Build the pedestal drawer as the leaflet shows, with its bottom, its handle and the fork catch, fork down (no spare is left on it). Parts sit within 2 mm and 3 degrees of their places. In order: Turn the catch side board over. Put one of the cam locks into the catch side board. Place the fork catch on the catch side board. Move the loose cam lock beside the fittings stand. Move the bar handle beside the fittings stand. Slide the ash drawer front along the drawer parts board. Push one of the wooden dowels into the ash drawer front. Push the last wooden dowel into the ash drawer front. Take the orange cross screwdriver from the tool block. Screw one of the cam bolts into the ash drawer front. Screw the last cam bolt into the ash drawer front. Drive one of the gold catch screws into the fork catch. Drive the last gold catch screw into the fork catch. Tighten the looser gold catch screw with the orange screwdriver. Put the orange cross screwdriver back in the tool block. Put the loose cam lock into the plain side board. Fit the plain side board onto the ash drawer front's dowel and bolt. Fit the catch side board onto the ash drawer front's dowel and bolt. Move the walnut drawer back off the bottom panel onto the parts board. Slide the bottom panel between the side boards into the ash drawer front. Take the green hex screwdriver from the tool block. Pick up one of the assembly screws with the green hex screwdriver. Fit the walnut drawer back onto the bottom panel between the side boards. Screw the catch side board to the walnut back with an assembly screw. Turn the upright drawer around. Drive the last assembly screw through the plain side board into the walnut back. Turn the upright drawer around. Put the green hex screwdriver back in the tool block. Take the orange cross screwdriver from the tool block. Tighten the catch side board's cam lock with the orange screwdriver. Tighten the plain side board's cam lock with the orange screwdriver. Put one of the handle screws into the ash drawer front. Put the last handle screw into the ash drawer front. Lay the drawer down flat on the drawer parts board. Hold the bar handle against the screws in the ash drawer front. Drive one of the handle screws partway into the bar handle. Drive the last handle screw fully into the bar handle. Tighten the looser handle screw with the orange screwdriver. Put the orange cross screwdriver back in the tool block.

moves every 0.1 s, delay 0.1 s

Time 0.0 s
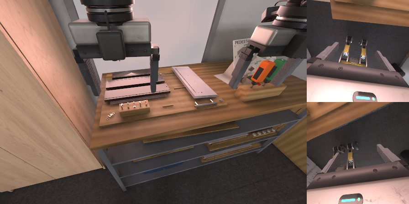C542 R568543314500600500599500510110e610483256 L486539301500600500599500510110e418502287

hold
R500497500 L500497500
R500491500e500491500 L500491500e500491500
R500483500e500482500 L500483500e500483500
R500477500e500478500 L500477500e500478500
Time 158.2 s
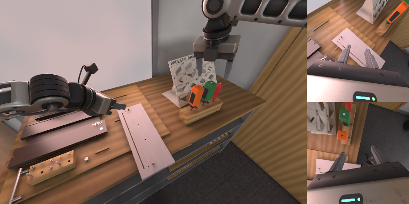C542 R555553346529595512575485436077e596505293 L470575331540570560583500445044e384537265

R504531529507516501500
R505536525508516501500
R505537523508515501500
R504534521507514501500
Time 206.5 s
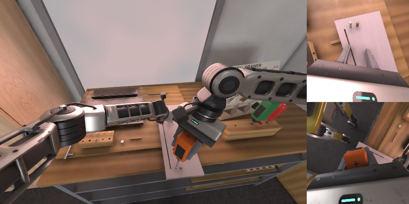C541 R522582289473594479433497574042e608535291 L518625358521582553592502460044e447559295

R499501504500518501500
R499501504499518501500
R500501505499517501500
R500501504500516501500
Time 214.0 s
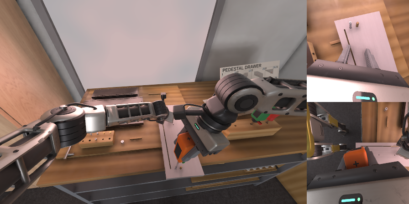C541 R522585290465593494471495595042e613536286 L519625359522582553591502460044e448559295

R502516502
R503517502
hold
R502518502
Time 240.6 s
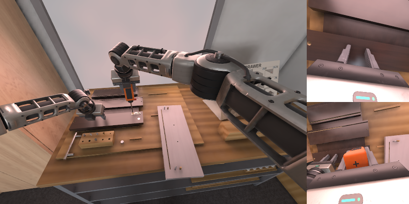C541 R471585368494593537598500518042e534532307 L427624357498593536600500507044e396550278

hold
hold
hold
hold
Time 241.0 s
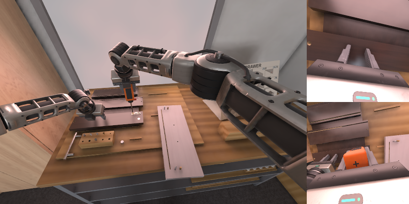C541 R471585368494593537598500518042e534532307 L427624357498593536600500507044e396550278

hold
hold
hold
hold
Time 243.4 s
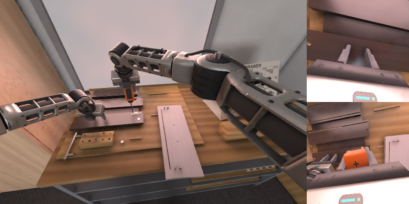C541 R471586368494593537598500518042e534532307 L427624357498593536600500507044e396550278

hold
hold
hold
hold
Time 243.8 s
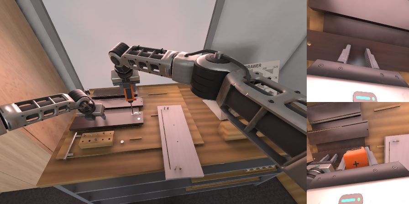C541 R471586368494593537598500518042e534532307 L427624357498593536600500507044e396550278

hold
hold
hold
hold
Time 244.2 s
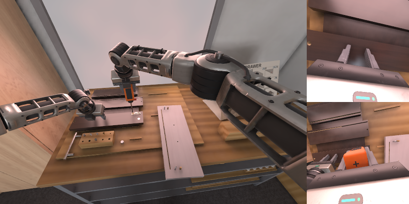C541 R471586368494593537598500518042e534532307 L427624357498593536600500507044e396550278

hold
hold
hold
hold
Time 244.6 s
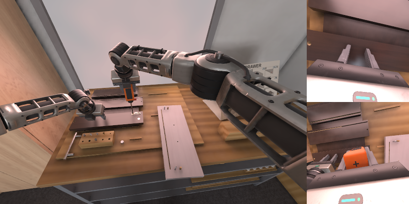C541 R471586368494593537598500518042e534532307 L427624357498593536600500507044e396550278

hold
hold
hold
hold
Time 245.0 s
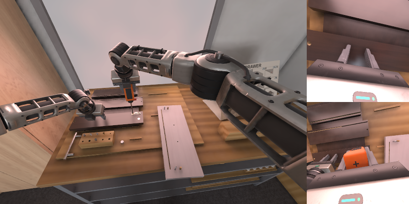C541 R471586368494593537598500518042e534532307 L427624357498593536600500507044e396550278

hold
hold
hold
hold
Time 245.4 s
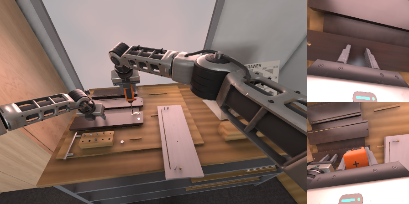C541 R471586368494593537598500518042e534532307 L427624357498593536600500507044e396550278

hold
hold
hold
hold
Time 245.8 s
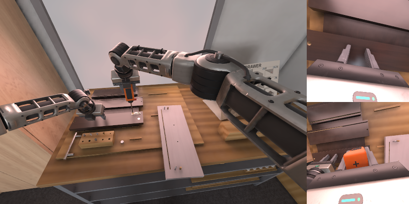C541 R471586368494593537598500518042e534532307 L427624357498593536600500507044e396550278

hold
hold
hold
hold
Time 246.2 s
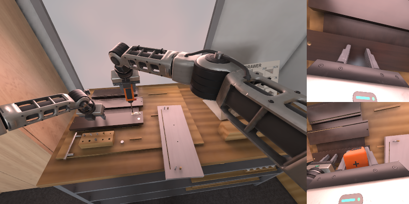C541 R471586368494593537598500518042e534532307 L427624357498593536600500507044e396550278

hold
hold
hold
hold
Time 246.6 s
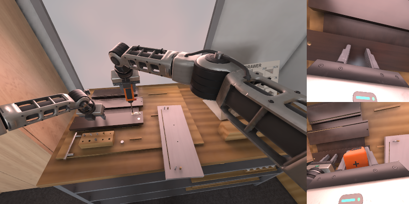C541 R471586368494593537598500518042e534532307 L427624357498593536600500507044e396550278

hold
R499502502
R499499502
R498490501499500500500
R496481500499498500500e499486499 L499516497
R491479494499493500500 L499511497
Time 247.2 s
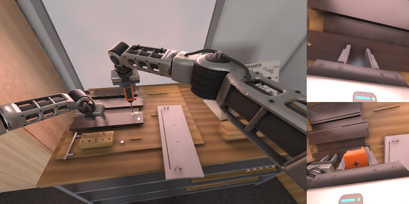C542 R471584368494593536598500518042e534531307 L427624357498593536600500507044e396550277

R487483489500489500500 L500504497
R484489484500486500500 L499489497498500499500
R483493481500484500500 L498475494498500498500
R482495478500483500500 L494469489498499494500
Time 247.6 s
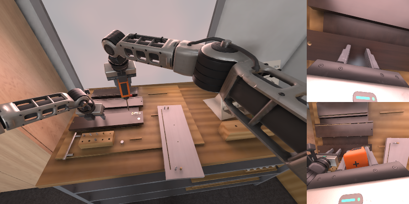C542 R465576361487593534594500535042e535526306 L427621355498594534600499507044e394547275

R481495478500483500500 L489477480497497490500
R481496479500483500500 L484486471496496487500
R481496478500483500500 L480492465495494486500
R482496478500483500500 L478494462496492487500
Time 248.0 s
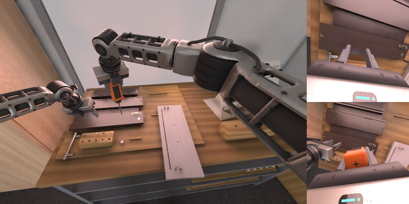C542 R457574352479593530581500559042e535526306 L422612345511595529598484512044e384543263

R482496478500483500500 L476493462497491489500
R482496478500483501500e494498499 L475493461497489492500
R482495478500483501500e495496498 L474494461498488495500
R483495478500483500500 L473494461498487498500
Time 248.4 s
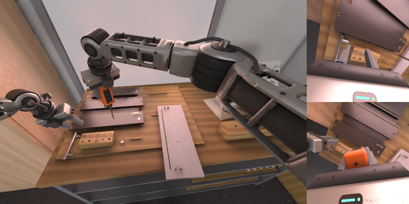C542 R450573344473593524566500576042e533526306 L412609330521594528592472526044e376541249

R484497479500483500500 L472493461498486502500
R487501484500487500500 L471493461499487506500
R490506488500491500500 L471494461499488508500
R494511493500495500500 L471494462499489510500
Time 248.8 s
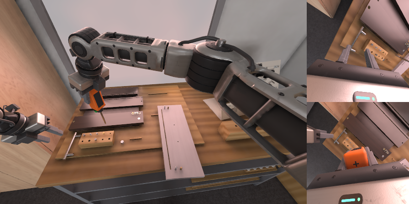C542 R443572335468593517546500589042e530526305 L400606313513595530586474544044e372535230

R498514498500498500500 L471494463499490513500
R501512500 L472494465498491514500
R501508500 L475494469498493513500
L482496478499495510500
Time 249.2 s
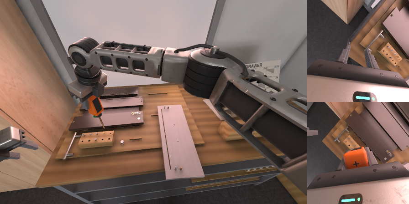C542 R442577333467593515541500591042e529529305 L387603296491595529581490558044e372530214

L489498486499497507500
R500499500 L495499493
L498500498500500501500
hold
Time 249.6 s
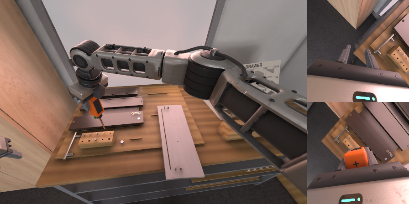C542 R442578333467593515541500591042e529530305 L381601289479594527579500562044e373528209

hold
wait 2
R501499499
R501498498
R501498498
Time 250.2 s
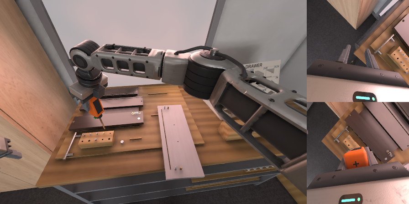C542 R442578333467593515541500591042e529530305 L381601289479594527579500562044e373528209

hold
hold
R499500499
R497502498
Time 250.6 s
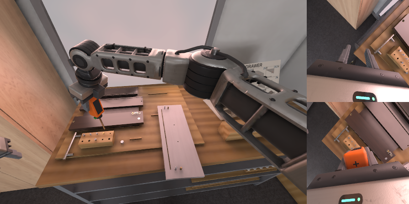C542 R442578332467593515541500591042e529530305 L381601290479594527579500562044e373528209

R495505496
R495506496
R496506497499500500500
R498506498
